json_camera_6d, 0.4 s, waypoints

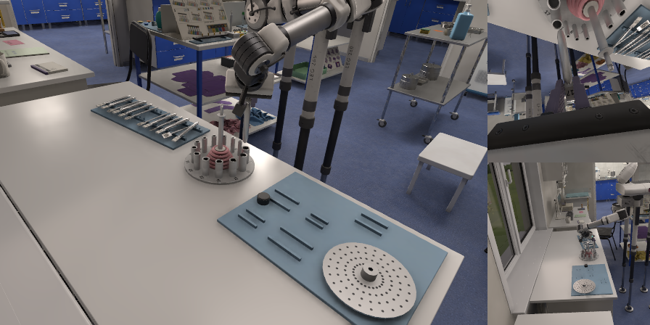R 11 -161 870, -2 25 97, -100 -7 -1, 17. Base. Camera 529, 7 -84 -53
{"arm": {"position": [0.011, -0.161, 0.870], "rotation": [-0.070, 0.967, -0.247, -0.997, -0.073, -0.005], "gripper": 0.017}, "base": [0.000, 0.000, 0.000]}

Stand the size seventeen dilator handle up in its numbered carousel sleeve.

{"arm": {"position": [0.015, -0.157, 0.871], "rotation": [-0.069, 0.970, -0.233, -0.997, -0.072, -0.005], "gripper": 0.000}, "base": [0.000, 0.000, 0.000]}
